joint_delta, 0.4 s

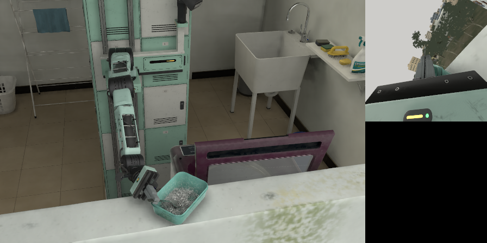R joints 5 77 8 48 -27 -41 -109, 1117 -94 1265, 97 24 8, 20 -53 -82, 1. Torso joints 937. Camera 2019 -222 2211, -80 19 -57, 22 98 2

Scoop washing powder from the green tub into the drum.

R509439509628500458472499
